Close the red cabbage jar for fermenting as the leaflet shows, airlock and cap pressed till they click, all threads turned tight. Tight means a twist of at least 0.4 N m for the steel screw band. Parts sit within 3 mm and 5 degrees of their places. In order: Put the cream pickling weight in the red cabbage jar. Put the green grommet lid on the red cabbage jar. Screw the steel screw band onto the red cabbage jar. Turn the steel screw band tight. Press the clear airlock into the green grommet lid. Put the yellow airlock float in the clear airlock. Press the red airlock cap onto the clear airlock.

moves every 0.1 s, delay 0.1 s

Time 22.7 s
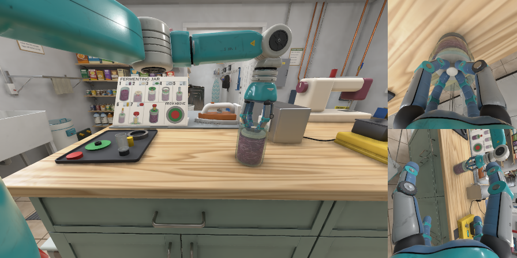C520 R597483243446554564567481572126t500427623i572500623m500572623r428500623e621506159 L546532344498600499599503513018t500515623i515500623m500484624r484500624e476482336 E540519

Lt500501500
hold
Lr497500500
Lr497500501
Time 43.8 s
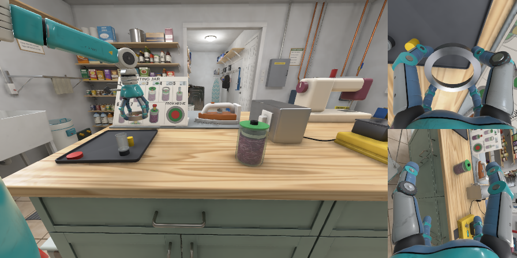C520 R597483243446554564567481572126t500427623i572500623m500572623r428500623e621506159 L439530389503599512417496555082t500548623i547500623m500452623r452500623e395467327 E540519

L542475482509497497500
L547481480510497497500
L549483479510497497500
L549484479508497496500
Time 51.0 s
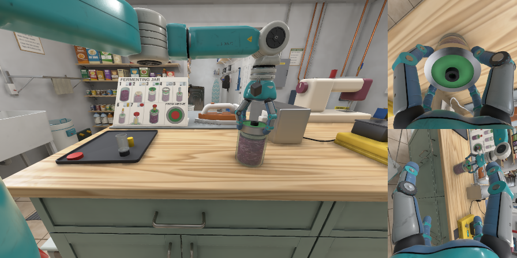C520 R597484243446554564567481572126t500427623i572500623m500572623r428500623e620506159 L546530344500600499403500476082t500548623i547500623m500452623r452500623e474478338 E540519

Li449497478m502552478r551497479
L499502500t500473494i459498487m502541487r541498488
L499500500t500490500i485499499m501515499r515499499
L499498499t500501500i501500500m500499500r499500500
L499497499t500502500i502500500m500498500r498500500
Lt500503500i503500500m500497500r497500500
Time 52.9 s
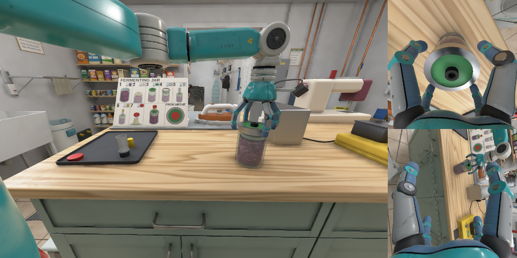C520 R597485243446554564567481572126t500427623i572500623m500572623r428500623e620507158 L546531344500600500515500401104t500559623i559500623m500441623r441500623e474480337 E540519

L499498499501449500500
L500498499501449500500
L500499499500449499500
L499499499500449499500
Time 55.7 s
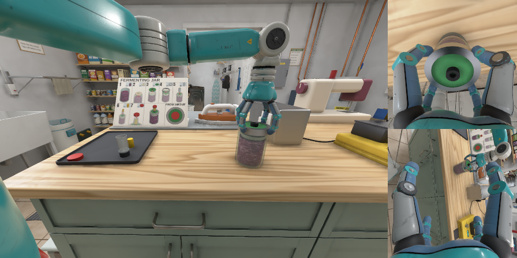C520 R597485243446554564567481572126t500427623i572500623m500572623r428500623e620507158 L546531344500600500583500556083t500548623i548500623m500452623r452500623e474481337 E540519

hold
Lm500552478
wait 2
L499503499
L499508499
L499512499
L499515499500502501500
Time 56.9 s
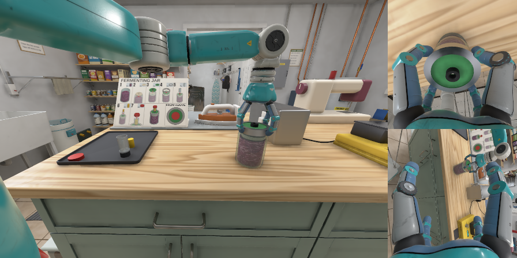C520 R597485243446554564567481572126t500427623i572500623m500572623r428500623e620507159 L546532345501600500592499539082t500548623i548500623m500452623r452500623e474482338 E540519

L499515499499540501500
L499515499499541501500
L499515499499541501500
L499515499499541501500
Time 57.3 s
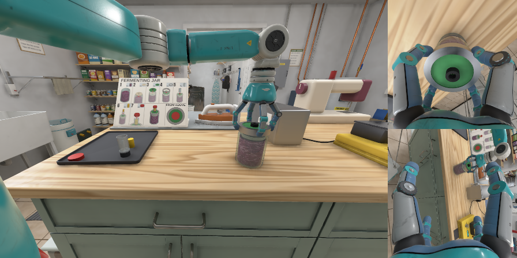C520 R597485243446554564567481572126t500427623i572500623m500572623r428500623e620507159 L546532345501600500598499482082t500548623i548500623m500452623r452500623e474481338 E540519

L499515499500541501500
L499515499500541501500
L499515499499541501500
L499515499499541501500
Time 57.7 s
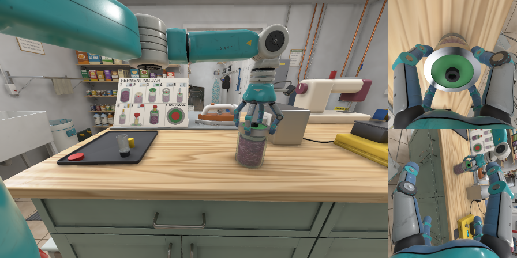C520 R597485243446554564567481572126t500427623i572500623m500572623r428500623e620507159 L546532345501600500571499430082t500548623i548500623m500452623r452500623e474480338 E540519

L499515499500541501500
L499515499500541501500
L499515499500542502500
L499515499500541502500
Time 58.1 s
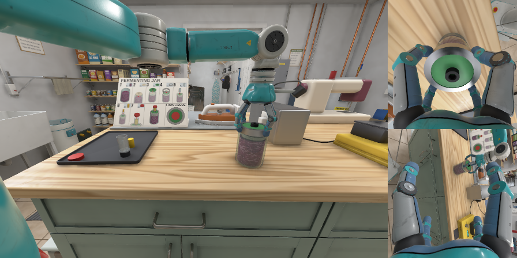C520 R597484243446554564567481572126t500427623i572500623m500572623r428500623e620507159 L546532345501600500519500402082t500548623i548500623m500452623r452500623e474480338 E540519

L499515499499539501500
L499515499499535501500
L499515499500523501500
hold
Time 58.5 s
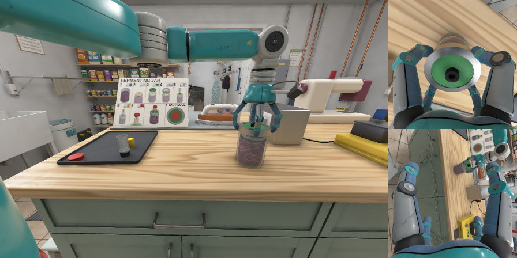C520 R597484243446554564567481572126t500427623i572500623m500572623r428500623e620507159 L546532345501600500468500405082t500548623i548500623m500452623r452500623e474479338 E540519

hold
hold
L498515500500507501500
L498515500500512501500
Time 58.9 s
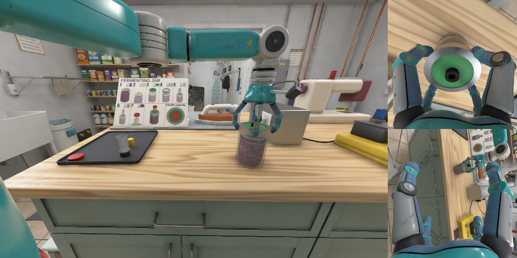C520 R597485243446554564567481572126t500427623i572500623m500572623r428500623e620507159 L546532345501600500465501406082t500548623i548500623m500452623r452500623e474479338 E540519

L498516500500516502500
L497516500500517502500
L497516500500512501500
hold
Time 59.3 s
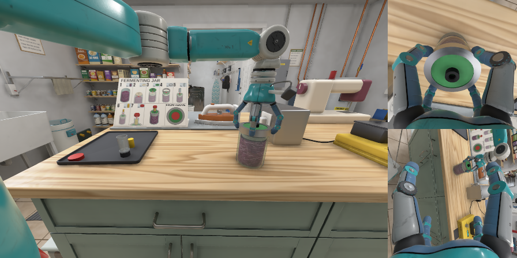C520 R597485243446554564567481572126t500427623i572500623m500572623r428500623e620507159 L546532345501600500448501414082t500548623i548500623m500452623r452500623e474479338 E540519

hold
L497508501t500472494i459500488m500541488r541500488
L497500501500500502500t500490499i485500499m500515499r515500499
L497499501t500501500i501500500m500499500r499500500
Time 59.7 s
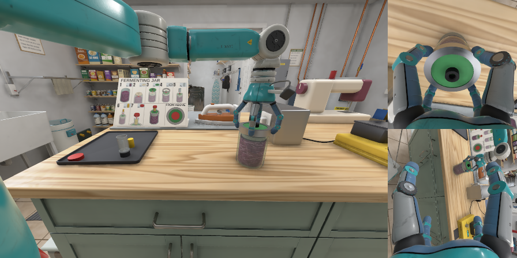C520 R597485243446554564567481572126t500427623i572500623m500572623r428500623e620507158 L546532344501600500447500415082t500548623i548500623m500452623r452500623e474479338 E540519

L498500500500500500500t500502500i502500500m500498500r498500500
L498500500t500503500i502500500m500497500r497500500
L498499500t500503500i503500500m500497500r497500500
L499493500t500509500i509500500m500491500r491500500
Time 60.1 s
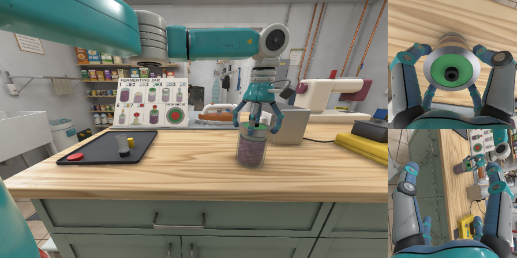C520 R597484243446554564567481572126t500427623i572500623m500572623r428500623e620507158 L546532344500600500447500415089t500551623i552500623m500449623r450500623e474479338 E540519

L500487500i509500500m500492500
L500484499t500505500i507500500m500494500
L499486499i501500500m500498500
L499492499
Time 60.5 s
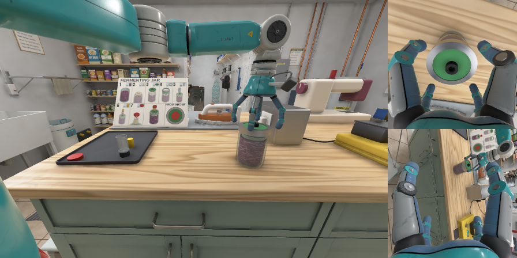C520 R597484243446554564567481572126t500427623i572500623m500572623r428500623e620507158 L546527344500600500447500415104t500559623i561500623m500441623r442500623e474477338 E540519

hold
hold
hold
L499484499502500499500t500490500i491500500m500509500r509500500
L497470500504500497500t500487500i488500500m500513500r512500500
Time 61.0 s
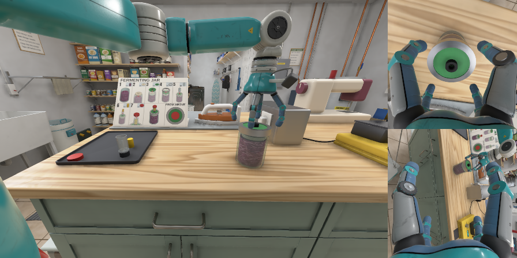C520 R597485243446554564567481572126t500427623i572500623m500572623r428500623e620507158 L545526344500600500447500415104t500558623i559500623m500441623r441500623e474476338 E540519

L486466500507500493500i488500500r512500500
L471471500510499491500t500494500i488500500m500512500r512500500
L457480501510499491500t500497500i488500500m500512500r512500500
L451490502508500492500t500497500i488500500m500512500r512500500
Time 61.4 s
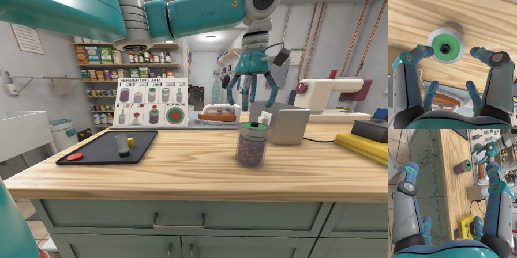C520 R597485243446554564567481572126t500427623i572500623m500572623r428500623e620507158 L538512345511599512449516416077t500546623i545500623m500455623r455500623e463469341 E540519

L448496502508500492500t500495500i488500500m500511500r511500500
L447498502508500492500t500490500i495500500m500505500r505500500
L447499503505499496500t500488500i495500500m500505500r505500500
L447500504503499501500t500496500i493500499m500507499r507500499
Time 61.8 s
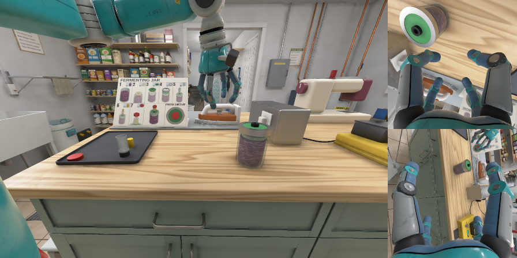C520 R597485243446554564567481572126t500427623i572500623m500572623r428500623e620507158 L515511346522595524452532418059t500539623i534500623m500466623r466500623e436467343 E540519

L449500504501499504500t500487496i476500492m500524492r524500492
L449501504500499504500t500498499i497500499m500503499r503500499
L448501505501499504500t500487497i486500495m500513495r513500495
L448502504501499504500t500503503i512500504m500488504r488500504
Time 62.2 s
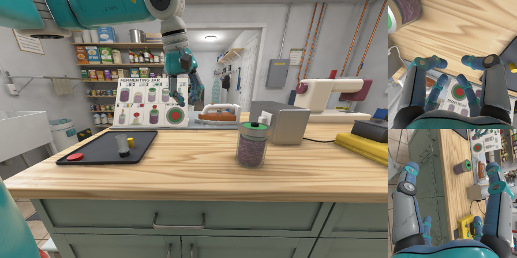C520 R597485243446554564567481572126t500427623i572500623m500572623r428500623e620507158 L493512348517595527452532418037t500529621i522500620m500479620r479500620e414464337 E540519

L448503504501499505500t500503502
L449503503500499505500
L449504503496499504500
L448505503492499504500i502500500r498500500
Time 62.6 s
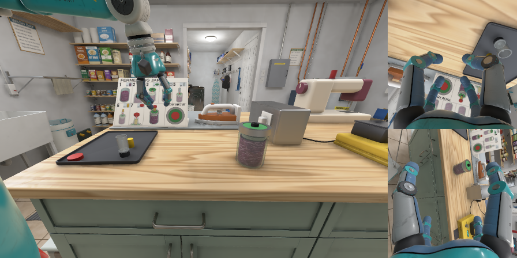C520 R597485243446554564567481572126t500427623i572500623m500572623r428500623e620507158 L471513350510596527451529418048t500531623i531500623m500470623r469500623e396458326 E540519

L448506502490499504500
L450509501490499504500
L455516501489499504500
L461524501488499504500
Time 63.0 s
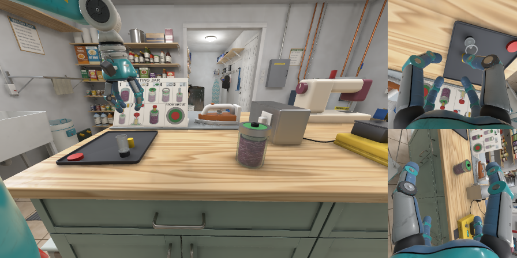C520 R597485243446554564567481572126t500427623i572500623m500572623r428500623e620507158 L449518350505599514451514414049t500532623i532500623m500469623r468500623e385450311 E540519

L475527501490500504500
L489524501493500503500
L497514500
hold
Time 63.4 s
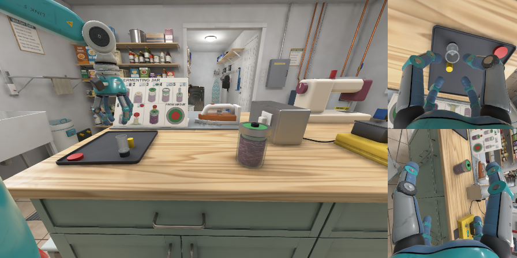C520 R597485243446554564567481572126t500427623i572500623m500572623r428500623e620507158 L440528350500600500451500413049t500532623i532500623m500469623r468500623e384450310 E540519

L500499499500500500500
L500499499
L500501500
L499510500
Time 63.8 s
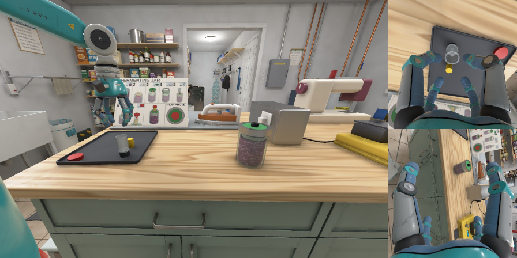C520 R597485243446554564567481572126t500427623i572500623m500572623r428500623e620507158 L440529350500600500451500413049t500532623i532500623m500469623r468500623e384451311 E540519

L499520500
L500526500
L500528500
L500527500
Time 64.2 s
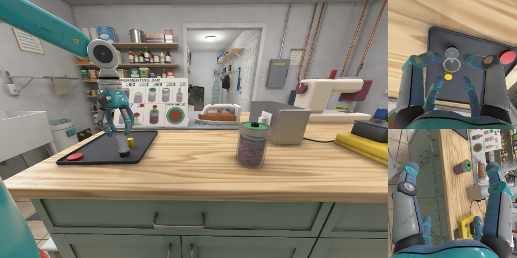C520 R597485243446554564567481572126t500427623i572500623m500572623r428500623e620507158 L440538351500600500451500413049t500532623i532500623m500469623r468500623e386453313 E540519

L500524499500500500500
L500519499
L500513499
L499506500
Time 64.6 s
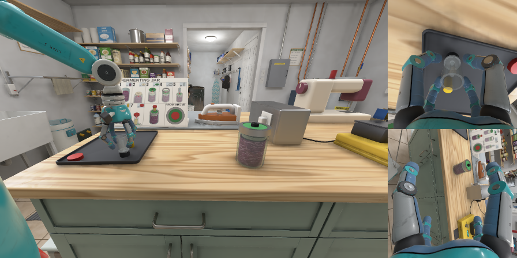C520 R597485243446554564567481572126t500427623i572500623m500572623r428500623e620507158 L440548351500600500451500413049t500532623i532500623m500469623r468500623e387457317 E540519

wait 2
L500499499
Lt500496500i496500500m500505500r504500500
Lt500495500i495500500r505500500
Li495500500m500506500
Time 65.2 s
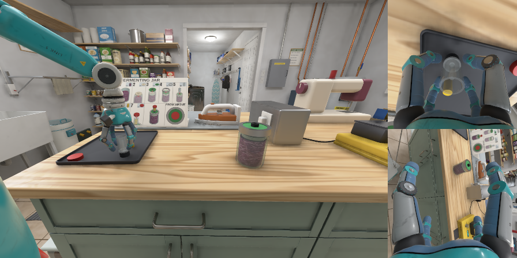C520 R597485243446554564567481572126t500427623i572500623m500572623r428500623e620507158 L440549351500600500451500413048t500531623i531500623m500469623r469500623e387458318 E540519

Lt500495500i495500500m500506500r505500500
Lt500495500i495500500m500506500r505500500
Lt500495500i495500500m500506500r505500500
Lt500495500i495500500m500506500r505500500
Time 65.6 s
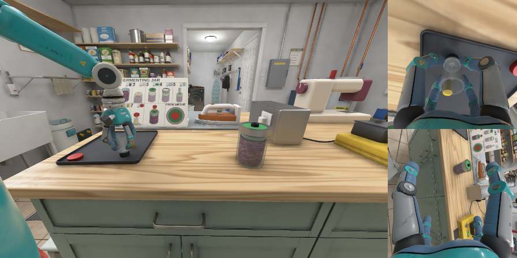C520 R597485243446554564567481572126t500427623i572500623m500572623r428500623e620507158 L440549351500600500451500413035t500525623i526500623m500476623r475500623e387458318 E540519

Lt500495500i495500500m500501500r505500500
Lt500501500i495500500r501500500
Lt500498499i498500499m500505498r503500499
Lt500486493i481500490m500523489r520500490
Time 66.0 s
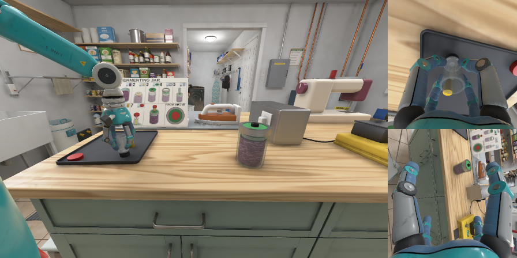C520 R597485243446554564567481572126t500427623i572500623m500572623r428500623e620507158 L440549351500600500451500413031t500521624i522500624m500477624r477500624e387458318 E540519

Lt500474485i467500477m500537475r535500477
Lm500535477
Li469500479
Li469500480r532500479
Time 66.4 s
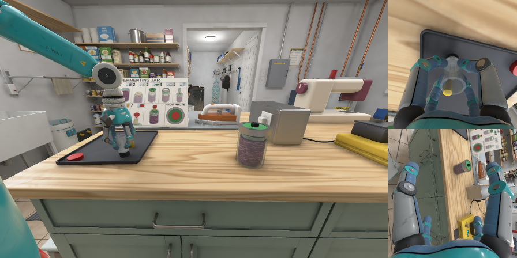C520 R597485243446554564567481572126t500427623i572500623m500572623r428500623e620507158 L440549351500600500451500413027t500520623i520500622m500480623r479500623e387458318 E540519

Lt500477487
hold
L500496500
L500483500
L500467500502500499500
L504455499506500498500
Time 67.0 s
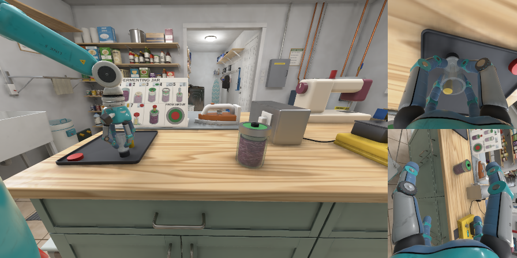C520 R597485243446554564567481572126t500427623i572500623m500572623r428500623e620507158 L440547351500600500451500413027t500520622i520500622m500480623r479500623e387457317 E540519

L511450498510500497500
L525456498510500496500
L539465499510500496500
L548473499509500497500
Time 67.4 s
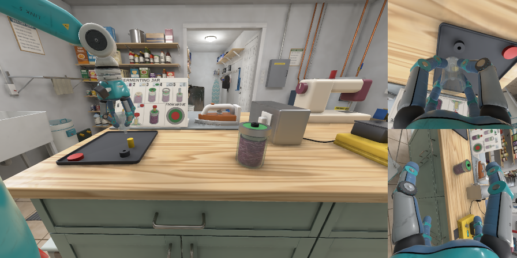C520 R597485243446554564567481572126t500427623i572500623m500572623r428500623e620507158 L445528351504599512451513414027t500520622i520500622m500480623r479500623e385450311 E540519

L551478499509500497500
L551480498508500496500e525517532
L552480497507500495500e531514532
L553480497504501495500e537514532
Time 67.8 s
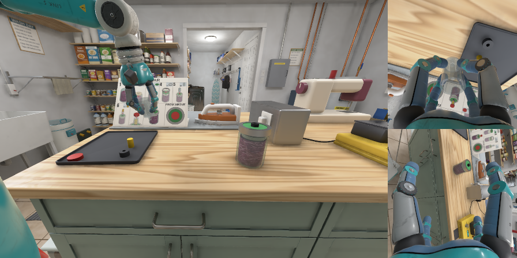C520 R597485243446554564567481572126t500427623i572500623m500572623r428500623e620507158 L467518350509596525452526416027t500520622i520500622m500480623r479500623e392457322 E540519

L553481498500501496500
L552482498499500496500
L552483497499500496500
L553483496500501495500
